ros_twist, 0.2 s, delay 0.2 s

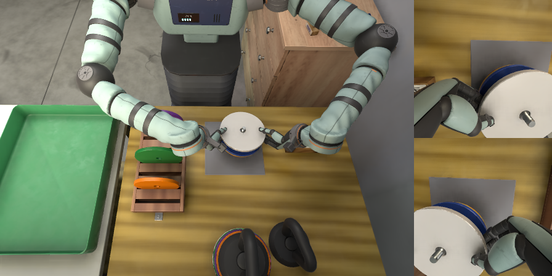R 463 74 94, -68 67 -30, 21 -21 -95, 3, tips 12 32 103, 19 48 105, 4 48 106. L 461 195 93, -64 -71 -30, -20 -22 95, 3, tips 12 -33 104, 19 -49 105, 5 -49 107. Base. Camera 773 9 715, -42 2 -91, 0 100 2

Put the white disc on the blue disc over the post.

right_twist: {linear: {x: -0.008, y: -0.003, z: -0.012}, angular: {x: -0.39, y: -0.40, z: 0.00}}
right_gripper: {position: 0.008}
right_thumb: {thumb_x: 0.002, thumb_y: -0.011, thumb_z: 0.001}
right_index: {index_x: -0.003, index_y: 0.005, index_z: 0.002}
right_middle: {middle_x: 0.003, middle_y: 0.007, middle_z: 0.001}
left_twist: {linear: {x: -0.009, y: 0.002, z: -0.009}, angular: {x: 0.44, y: -0.35, z: -0.01}}
left_gripper: {position: 0.008}
left_thumb: {thumb_x: -0.001, thumb_y: 0.009, thumb_z: -0.001}
left_index: {index_x: -0.003, index_y: -0.007, index_z: -0.001}
left_middle: {middle_x: 0.000, middle_y: -0.007, middle_z: 0.000}
cmd_vel: {linear: {x: 0.000, y: 0.000}, angular: {z: 0.00}}
